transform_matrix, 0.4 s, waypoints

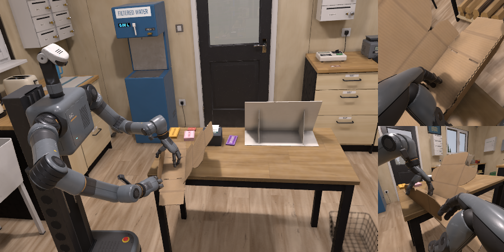R 431 -97 849, -27 63 -73, 81 55 18, 56, tips 17 12 124, 27 83 125, 6 86 124, -16 84 121. L 480 143 841, -37 8 -93, -91 18 38, 96, tips 17 8 122, 29 -104 124, 6 -107 124, -18 -107 121. Base. Camera 806 -1220 1725, -12 89 -44, 99 9 -8
right matrix: -0.513 0.815 -0.271 0.431 0.542 0.552 0.633 -0.097 0.665 0.177 -0.725 0.849; gripper: 0.056; thumb: 0.017 0.012 0.124; index: 0.027 0.083 0.125; middle: 0.006 0.086 0.124; ring: -0.016 0.084 0.121
left matrix: -0.199 -0.909 -0.366 0.480 -0.980 0.181 0.083 0.143 -0.010 0.375 -0.927 0.841; gripper: 0.096; thumb: 0.017 0.008 0.122; index: 0.029 -0.104 0.124; middle: 0.006 -0.107 0.124; ring: -0.018 -0.107 0.121
base: 0.000 0.000 0.000

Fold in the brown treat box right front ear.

right matrix: -0.274 0.930 -0.244 0.471 0.553 0.360 0.752 -0.077 0.787 0.071 -0.613 0.851; gripper: 0.055; thumb: 0.017 0.011 0.124; middle: 0.006 0.083 0.125; ring: -0.016 0.083 0.121
left matrix: -0.198 -0.875 -0.443 0.474 -0.980 0.178 0.089 0.146 0.001 0.451 -0.892 0.822; index: 0.029 -0.106 0.123; middle: 0.006 -0.117 0.124
